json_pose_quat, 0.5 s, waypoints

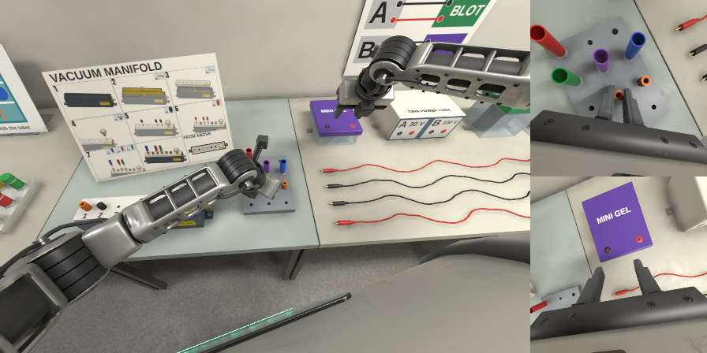R 498 -388 165, 43 -16 -89, -35 -94 0, 50. L 425 -132 37, 30 -40 -87, -80 -60 0, 15. Base. Head -18 54. Camera 109 -23 538, 56 -18 -81, -31 -95 0
{"right": {"position": [0.498, -0.388, 0.165], "rotation": [0.041, 0.957, -0.171, 0.232], "gripper": 0.050}, "left": {"position": [0.425, -0.132, 0.037], "rotation": [0.114, 0.864, -0.432, 0.230], "gripper": 0.015}, "base": [0.000, 0.000, 0.000], "head": [-0.314, 0.943]}

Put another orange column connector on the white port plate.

{"right": {"position": [0.498, -0.387, 0.165]}, "left": {"position": [0.434, -0.098, 0.080], "rotation": [0.108, 0.875, -0.410, 0.234], "gripper": 0.000}}
